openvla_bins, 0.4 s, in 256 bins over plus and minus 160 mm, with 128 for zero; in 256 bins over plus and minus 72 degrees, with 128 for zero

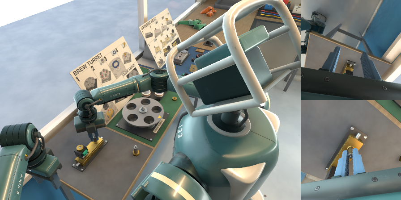R -237 159 876, 0 76 65, 95 -20 23, 10. L -300 241 611, -1 75 66, -95 -20 22, 48. Base. Camera 761, 0 -75 -66

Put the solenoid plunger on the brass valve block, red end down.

128 132 132 128 128 128 19 128 128 128 128 128 128 111 128 128 128
